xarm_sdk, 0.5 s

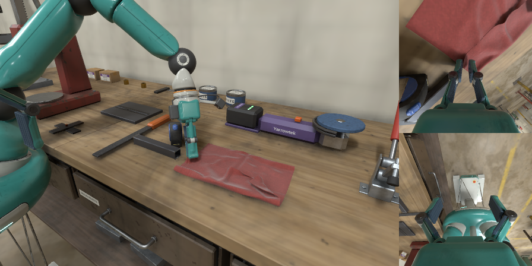R 495 42 205, 0 0 -100, 0 -100 0, 96. L 484 440 27, 28 -24 -93, 70 -61 37, 13. Camera 809 -7 346, -50 75 -43, 83 56 -1
right.set_servo_cartesian([494.6, 41.8, 204.6, -180.0, 0.1, 0.0])
right.set_gripper_position(850)
left.set_servo_cartesian([483.5, 440.2, 26.9, 158.2, -0.1, 49.0])
left.set_gripper_position(118)

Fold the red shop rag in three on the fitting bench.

right.set_servo_cartesian([494.7, 41.9, 204.5, -180.0, 0.0, 0.0])
left.set_servo_cartesian([481.9, 456.9, 61.4, 160.1, -1.4, 45.1])
left.set_gripper_position(271)
